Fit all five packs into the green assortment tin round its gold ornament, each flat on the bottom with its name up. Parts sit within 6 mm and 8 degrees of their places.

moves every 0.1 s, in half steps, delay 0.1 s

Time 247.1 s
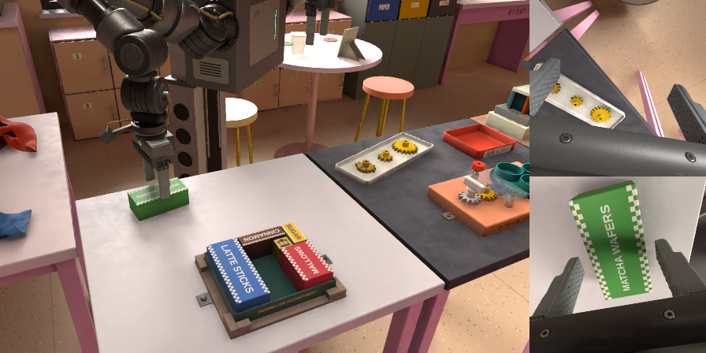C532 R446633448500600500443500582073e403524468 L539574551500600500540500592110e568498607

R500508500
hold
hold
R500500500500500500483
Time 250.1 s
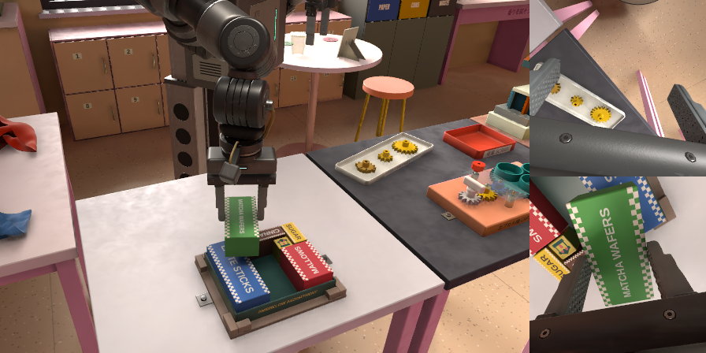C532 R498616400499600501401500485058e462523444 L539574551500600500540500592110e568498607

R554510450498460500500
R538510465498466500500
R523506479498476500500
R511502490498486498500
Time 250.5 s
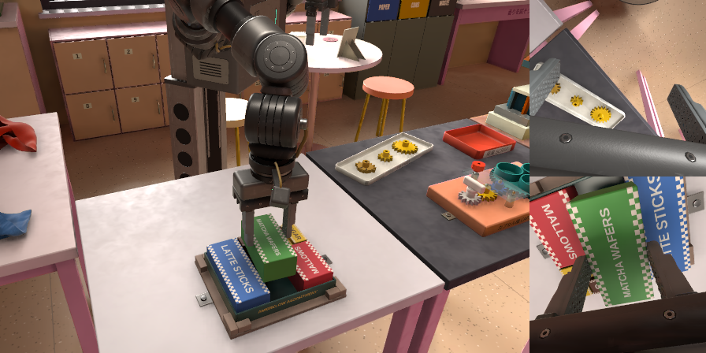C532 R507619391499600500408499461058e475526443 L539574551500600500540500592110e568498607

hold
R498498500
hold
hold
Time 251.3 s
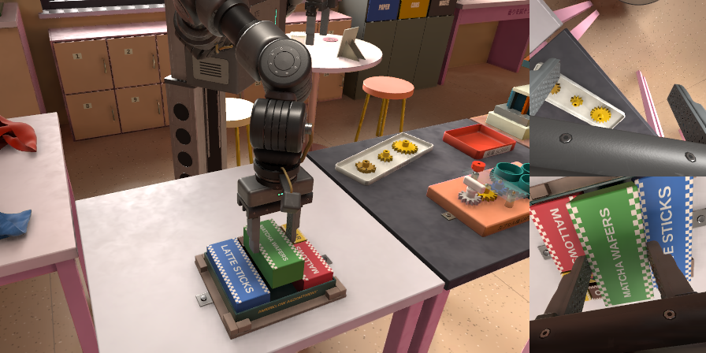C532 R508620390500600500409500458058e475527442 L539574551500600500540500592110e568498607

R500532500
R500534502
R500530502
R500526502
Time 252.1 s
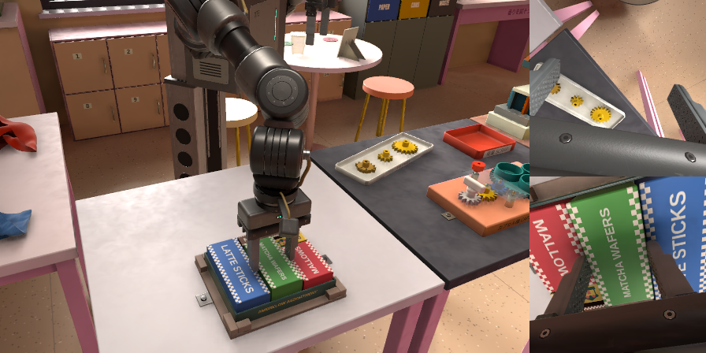C532 R508630390500600501409500458065e476533440 L539574551500600500540500592110e568498607

hold
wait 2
R500486500
R500470500
R500442500
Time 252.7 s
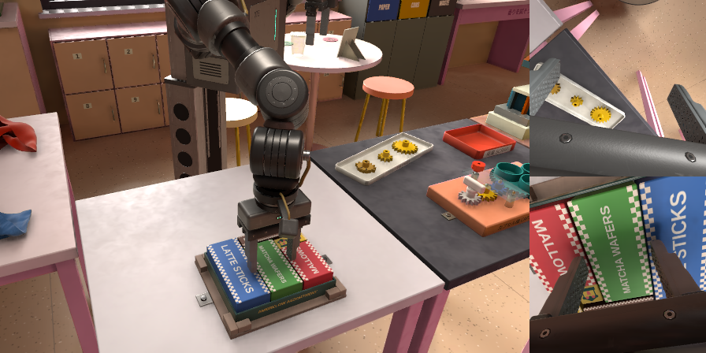C532 R508629390500600501409500458065e476531441 L539574551500600500540500592110e568498607

R502418500500500500511
R507402489
R511398478500500500530
R517400461
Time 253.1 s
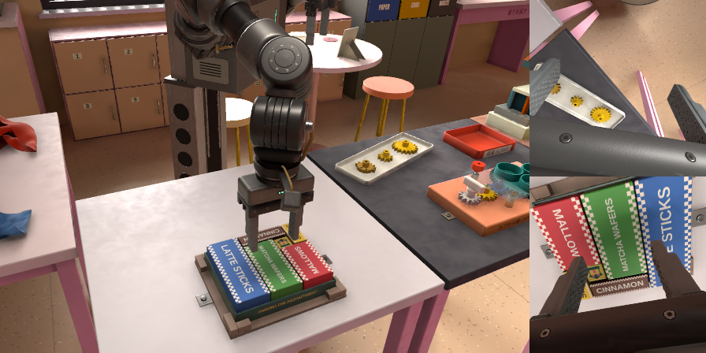C532 R509613388500600500409500458072e478523445 L539574551500600500540500592110e568498607

R522406455500500502531
R521430461
R517452474
R506478487
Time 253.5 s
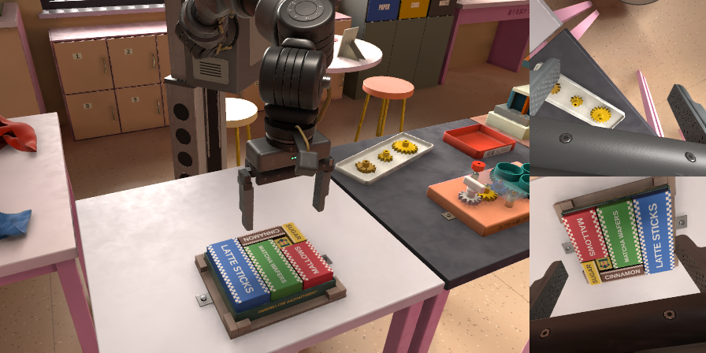C532 R513597381500600501409500458110e490524447 L539574551500600500540500592110e568498607

hold
hold
R500500500
hold
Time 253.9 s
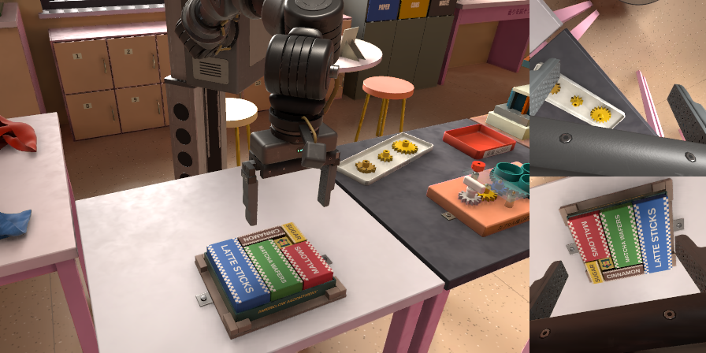C532 R513595380500600501409500458110e491525448 L539574551500600500540500592110e568498607

hold
hold
hold
hold
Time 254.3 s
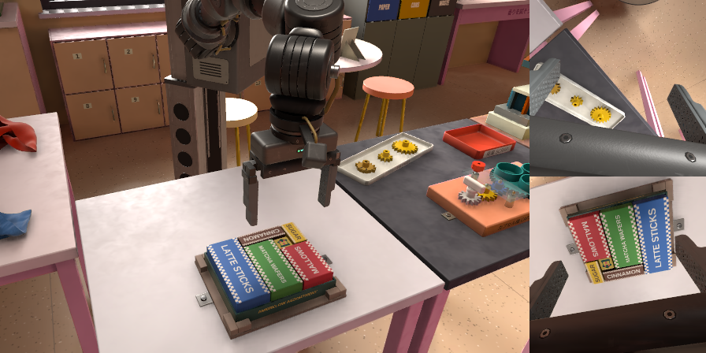C532 R513595380500600501409500458110e491525448 L539574551500600500540500592110e568498607

hold
hold
hold
hold
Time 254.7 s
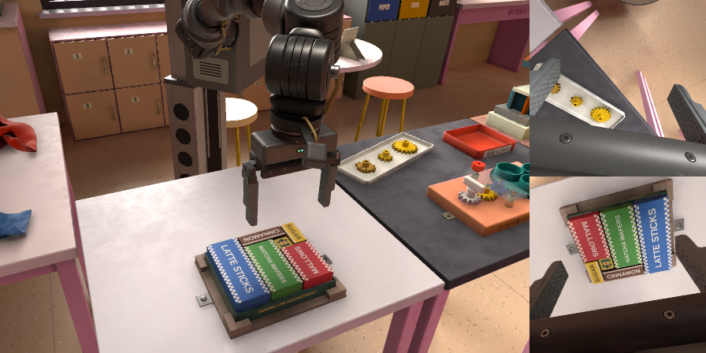C532 R513595380499600501409500458110e491525448 L539574551500600500540500592110e568498607

done
